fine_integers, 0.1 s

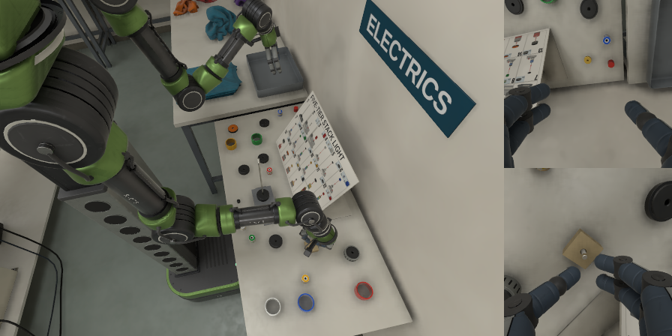R 479 -260 70, -5 14 -99, -71 69 13, 15, tips 0 -16 146, 12 15 147, -12 15 147. L 512 381 316, 23 -14 -96, 28 96 -7, 77, tips 0 48 146, 12 -47 147, -12 -47 147. Base. Camera 301 -519 947, 3 56 -83, 98 -18 -9
47870,-26046,6997,-12050,28800,2357,1463,0,-1649,14553,1151,1531,14667,-1152,1516,14652,51197,38071,31552,3947,28592,-1517,7710,0,4751,14583,1151,-4669,14684,-1152,-4669,14684,0,0,0

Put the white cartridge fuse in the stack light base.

47920,-26039,4885,-12039,28788,2340,1473,0,-1641,14556,1152,1533,14674,-1151,1515,14658,51217,38042,31550,3947,28591,-1513,7753,0,4779,14582,1152,-4707,14684,-1151,-4707,14684,7,-2,0
